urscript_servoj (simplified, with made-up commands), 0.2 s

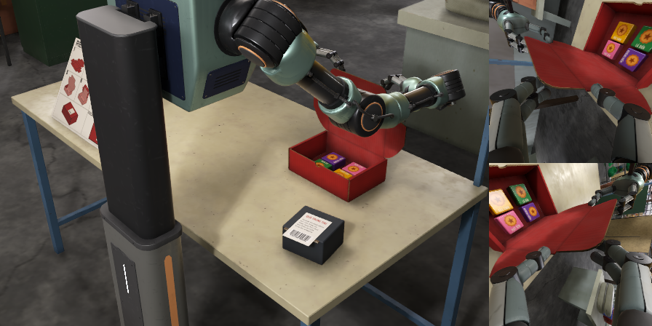R joints 40 6 49 64 -84 -77, 651 -100 263, 15 85 -51, 26 46 85, 58, tips 0 -38 146, 12 37 146, -12 37 147. L joints 40 7 49 65 -85 -78, 651 110 264, 15 -85 -51, -26 46 -85, 59, tips 0 39 146, 12 -37 147, -12 -37 147. Torso joints 872. Base. Camera -675 -1055 1048, 55 65 -52, 76 -65 -3
right: servoj([0.7013, 0.1111, 0.8564, 1.1200, -1.4747, -1.3519])
right: rq_move(137)
right: set_thumb([0.000, -0.038, 0.146])
right: set_index([0.012, 0.037, 0.146])
right: set_middle([-0.012, 0.037, 0.147])
left: servoj([0.7037, 0.1280, 0.8517, 1.1330, -1.4839, -1.3616])
left: rq_move(137)
left: set_thumb([0.000, 0.039, 0.146])
left: set_index([0.012, -0.037, 0.147])
left: set_middle([-0.012, -0.037, 0.147])
set_torso([0.872])
set_base([0.000, 0.000, 0.0000])

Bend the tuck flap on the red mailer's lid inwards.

right: servoj([0.6947, 0.1064, 0.8818, 1.0876, -1.4885, -1.4869])
right: rq_move(138)
right: set_thumb([0.000, -0.038, 0.145])
right: set_middle([-0.012, 0.037, 0.146])
left: servoj([0.7023, 0.1229, 0.8673, 1.1024, -1.4994, -1.4944])
